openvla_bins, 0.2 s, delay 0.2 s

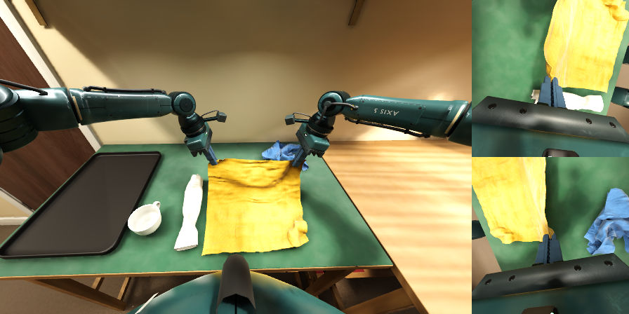R 203 18 546, -24 75 62, 0 -63 77, 2. L -75 13 549, 33 72 61, -1 64 -77, 2. Base. Head 0 40. Camera 1311, 0 -77 -64

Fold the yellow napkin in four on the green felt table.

128 127 137 128 128 128 1 128 128 136 128 128 128 1 128 128 128 128 128
